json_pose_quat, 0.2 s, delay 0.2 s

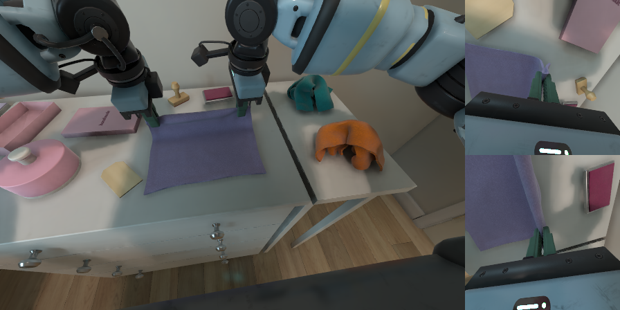R 576 -79 882, 21 2 -98, 98 5 21, 6. L 566 128 882, 20 2 -98, 98 6 21, 6. Base. Head -8 52. Camera 234 -10 1146, 61 -9 -79, -14 -99 0
{"right": {"position": [0.576, -0.079, 0.882], "rotation": [0.069, 0.686, 0.720, 0.078], "gripper": 0.006}, "left": {"position": [0.566, 0.128, 0.882], "rotation": [0.070, 0.682, 0.724, 0.076], "gripper": 0.006}, "base": [0.000, 0.000, 0.000], "head": [-0.139, 0.909]}

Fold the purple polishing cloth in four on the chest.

{"right": {"position": [0.549, -0.080, 0.888], "rotation": [0.118, 0.681, 0.712, 0.128], "gripper": 0.005}, "left": {"position": [0.539, 0.127, 0.889], "rotation": [0.120, 0.675, 0.717, 0.125], "gripper": 0.004}}
